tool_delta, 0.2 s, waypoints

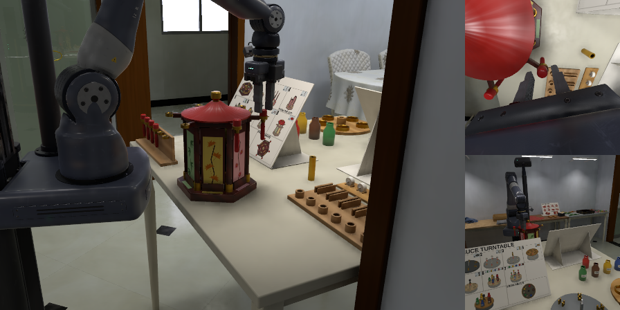R 85 243 1090, 0 100 1, 68 0 73, 34. Base. Camera 483, 0 33 94, 100 -1 0

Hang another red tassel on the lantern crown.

R508500473 B500500500
